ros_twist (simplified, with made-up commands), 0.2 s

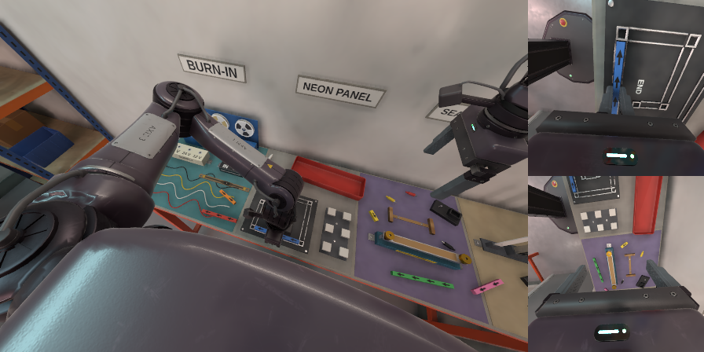R 443 -239 1171, 0 0 -100, 100 0 0, 110. L 288 39 851, 1 -4 -100, 100 3 1, 11. Base. Camera 121 24 1473, 51 19 -84, 35 -94 0

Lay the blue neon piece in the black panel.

right_twist: {linear: {x: 0.000, y: 0.000, z: 0.000}, angular: {x: 0.00, y: 0.00, z: 0.00}}
right_gripper: {position: 0.110}
left_twist: {linear: {x: 0.000, y: 0.015, z: -0.005}, angular: {x: 0.00, y: 0.00, z: 0.00}}
left_gripper: {position: 0.009}
cmd_vel: {linear: {x: 0.000, y: 0.000}, angular: {z: 0.00}}
